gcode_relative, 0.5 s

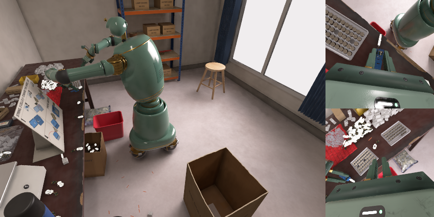R 603 -3 866, 70 9 -71, 13 -99 0, 14. L 567 203 747, -28 -50 -82, -88 48 1, 21. Base. Camera -431 1236 1450, 20 -78 -59, -97 -24 0

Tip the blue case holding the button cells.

T1 G91 G1 X0.1 Y7.9 Z-4.8 A0.0 B0.0 C-0.2 S13.7
T2 G91 G1 X-0.4 Y-0.3 Z-5.8 A-0.2 B-0.2 C0.0 S32.0
